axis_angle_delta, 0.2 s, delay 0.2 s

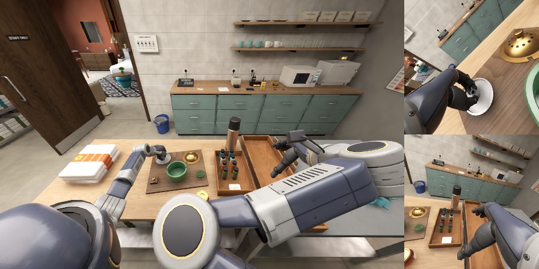R 483 -87 1281, 18 37 -91, 98 -6 17, 96, tips 15 -12 123, 21 106 124, 4 106 125, -13 107 122, -28 104 102. L 611 502 936, 11 2 -99, -98 -16 -11, 9, tips 15 -35 124, 24 -61 125, 7 -56 125, -10 -40 60, -21 -39 54. Base. Camera 115 33 1613, 74 28 -61, 35 -94 0

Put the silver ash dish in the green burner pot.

right position: 0.0 0.0 0.0; rotation: 0.71 -0.64 0.30 0.1
left position: 0.0 0.0 2.5; gripper: 0.0; thumb: 0.1 -1.4 -0.5; index: -0.1 0.8 -0.3; middle: 0.0 0.6 -0.3; ring: 0.0 -0.1 -0.3; little: 0.0 -0.1 -0.2
base: 0.0 0.0 0.0
